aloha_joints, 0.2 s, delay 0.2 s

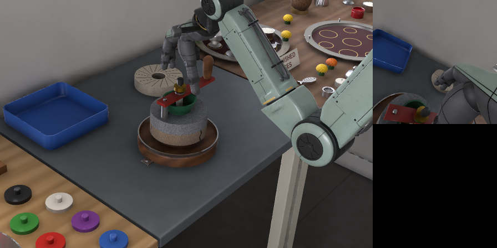R joints 72 19 114 -12 -98 15, 234 -544 183, 0 1 -100, -3 -100 -1, 115, tips 19 -13 147, 30 125 149, 8 126 150, -13 48 80. Torso joints 716. Base. Camera 871 519 854, -44 -71 -55, -86 50 4
[1.253, 0.333, 1.990, -0.209, -1.710, 0.253, 1.00, 0.019, -0.013, 0.147, 0.030, 0.125, 0.149, 0.008, 0.126, 0.150, -0.013, 0.048, 0.080, 0.716, 0.000, 0.000, 0.000]

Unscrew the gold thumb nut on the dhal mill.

[1.202, 0.345, 2.002, -0.331, -1.773, 0.396, 0.89, 0.020, -0.004, 0.149, 0.030, 0.113, 0.150, 0.008, 0.116, 0.150, -0.013, 0.048, 0.080, 0.716, 0.000, 0.000, 0.000]
